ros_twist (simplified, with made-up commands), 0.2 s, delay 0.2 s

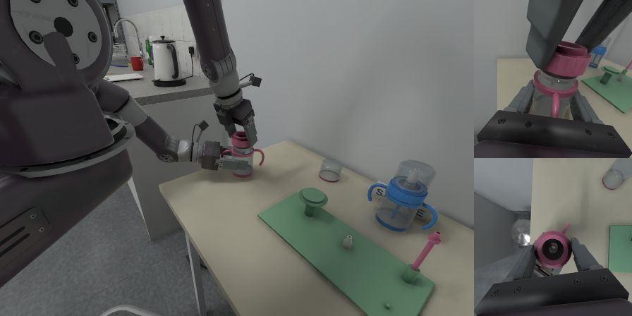R 469 -280 131, 34 -17 -92, -45 -89 0, 68. L 471 -280 54, 33 -93 -18, -94 -34 0, 66. Base. Camera -95 -421 399, 83 23 -51, 27 -96 0

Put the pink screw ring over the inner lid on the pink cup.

right_twist: {linear: {x: 0.001, y: -0.001, z: -0.019}, angular: {x: 0.01, y: 0.01, z: 0.00}}
right_gripper: {position: 0.062}
left_twist: {linear: {x: 0.000, y: 0.000, z: 0.000}, angular: {x: 0.00, y: 0.00, z: 0.00}}
left_gripper: {position: 0.060}
cmd_vel: {linear: {x: 0.000, y: 0.000}, angular: {z: 0.00}}
